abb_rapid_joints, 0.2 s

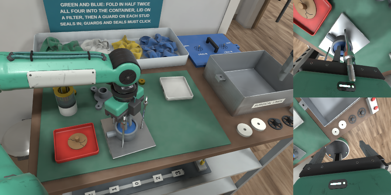R joints 107 44 -87 100 -75 102 -122, 571 -220 259, 0 0 -100, 0 -100 0, 110. L joints 93 59 -97 124 93 -82 -56, 461 241 66, -5 -9 -100, 87 -50 0, 11. Torso joints 588. Base. Camera 77 190 591, 70 1 -72, 13 -98 12
T_ROB_R: MoveAbsJ [107.1,44.2,-87.2,100.0,-75.2,102.2,-122.3], vmax, fine, tool0;
T_ROB_R: g_MoveTo 110.0;
T_ROB_L: MoveAbsJ [92.9,59.4,-97.2,124.1,92.9,-81.7,-55.7], vmax, fine, tool0;
T_ROB_L: g_MoveTo 10.7;
Set_torso [587.6];
Set_base [0.0,0.0,0.0];

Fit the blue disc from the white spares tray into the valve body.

T_ROB_L: MoveAbsJ [92.9,59.3,-97.2,123.9,93.0,-81.8,-55.9], vmax, fine, tool0;
T_ROB_L: g_MoveTo 21.7;
Set_base [0.0,0.2,0.0];
